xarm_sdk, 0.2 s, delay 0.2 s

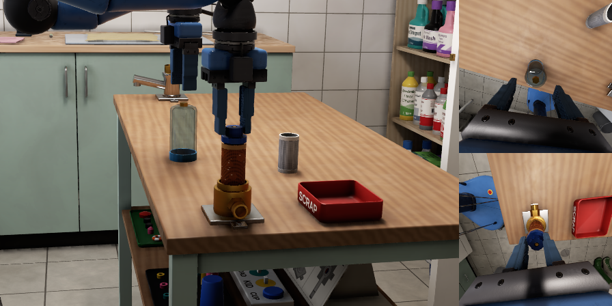R 548 114 152, 0 0 -100, 91 40 0, 32. L 408 465 165, 0 0 -100, 44 -90 0, 75. Base. Camera 669 -1082 408, -10 96 -24, 99 11 3
right.set_servo_cartesian([548.3, 113.8, 152.3, 179.8, 0.0, 113.9])
right.set_gripper_position(286)
left.set_servo_cartesian([408.2, 465.5, 165.2, 179.9, 0.2, 26.1])
left.set_gripper_position(677)
base.move(0.0, 0.0, 0.0)

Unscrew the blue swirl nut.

right.set_servo_cartesian([547.7, 113.9, 152.1, 179.7, 0.0, 125.5])
right.set_gripper_position(126)
left.set_servo_cartesian([408.2, 465.5, 165.2, 179.8, 0.3, 26.1])
base.move(0.0, -0.1, 0.0)
